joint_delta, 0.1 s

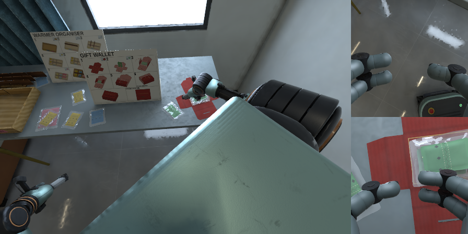R joints -16 45 103 27 -65 131, 432 -482 853, 36 -20 -91, -46 -89 1, 20, tips 0 -19 128, 12 18 130, -12 18 130. L joints -13 15 124 17 -75 87, 468 253 934, 56 -12 -82, -21 -98 0, 40, tips 0 29 130, 12 -28 131, -12 -28 131. Torso joints 803. Base. Camera 101 -46 1548, 37 -34 -87, -68 -74 0

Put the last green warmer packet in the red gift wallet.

R525476484531488378503t500499502i500502501m500502501 L500500500500500500501t500500500i500500500m500500500 B500500500
